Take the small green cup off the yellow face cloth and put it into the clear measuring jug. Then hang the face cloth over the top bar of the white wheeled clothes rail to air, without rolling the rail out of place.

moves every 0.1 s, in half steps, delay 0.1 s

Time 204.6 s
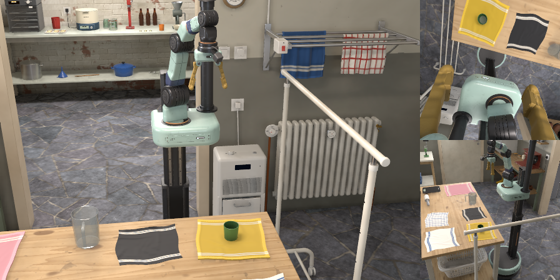C522 R498616645500600500401500485100e474583682

hold
R500506500
R500520500e500518500
R500534500e500536500
R500544500e500544500
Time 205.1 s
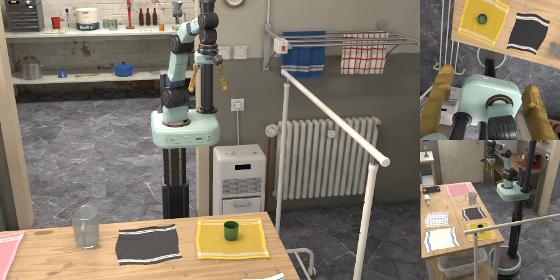C522 R498620645500600500401500485100e474587682

R500542500e500542500
R498530501e501538497
R498514501e501522497
hold
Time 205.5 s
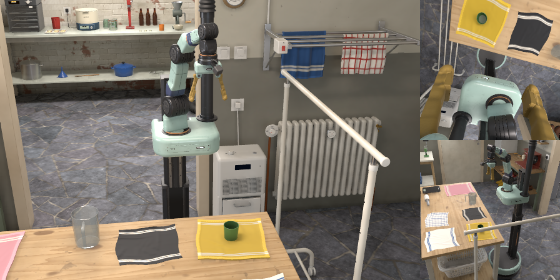C522 R498626645500600500401500485100e474594682

hold
R503516495500498500497
R505532490499496498489
R508552485497492499500
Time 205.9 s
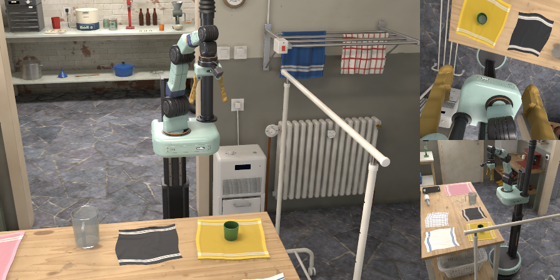C522 R498630644500600500401500484100e473594683

R511566482496490499480
R515582476495488497500
R517592474495486497490
R516596472495484497500
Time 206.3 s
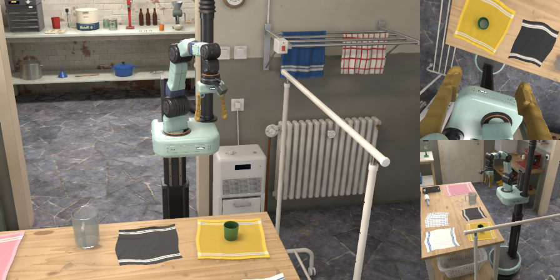C522 R501647640501600497403501475070e473594684

R518596471495484497490
R518598471494486496500
R516598472494486496490
R515596470493484498500
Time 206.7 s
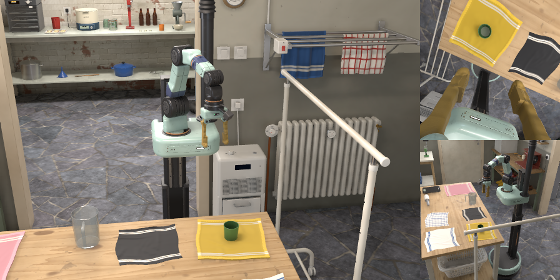C522 R506671633504600494407502463050e476595678

R515596470493484498490
R518598471493486498500
R518598471493486498492
R516598472493486498500
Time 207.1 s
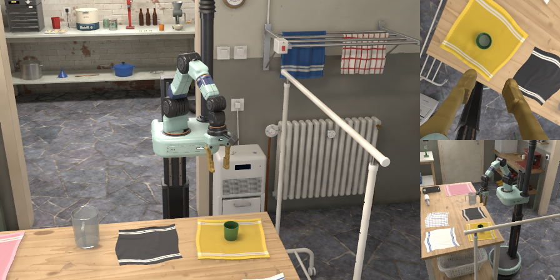C522 R509689628505600492411501454032e483602668

R516598472495486497494
R515598474495488497500
R512596477495492497500
R509586482
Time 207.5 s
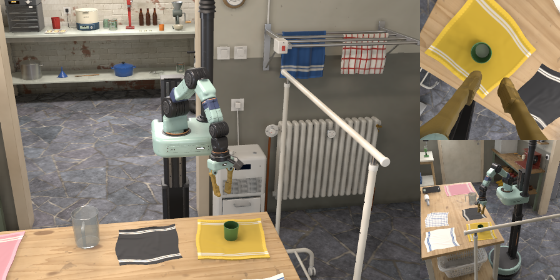C522 R512713622507599489415500447026e490613657

R506574487497498499500
R504556492
R503538495
R501518497
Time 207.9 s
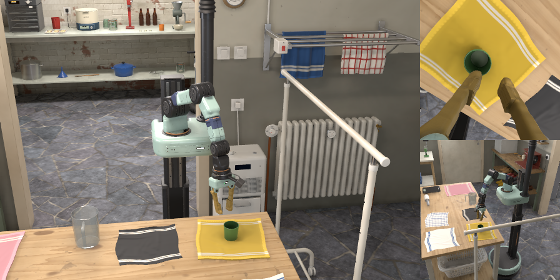C522 R513724621507599489416500446026e493623652

hold
R500500500
hold
R500504500
R499516498
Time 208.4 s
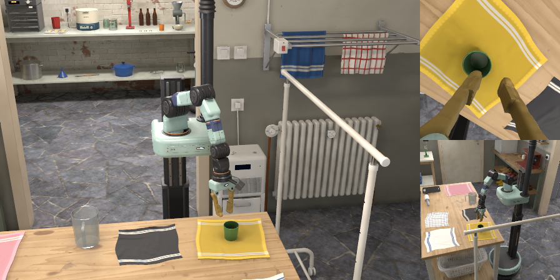C522 R513725621508599488416500446026e493624652

R501530497
R505544496
R506552494
R504548494
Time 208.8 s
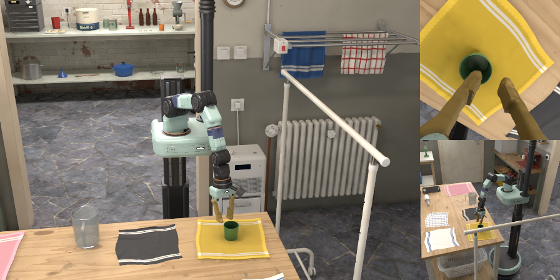C522 R514733620507599489416500446026e495631649

R501538497
R501530497
R501524497
R499514498
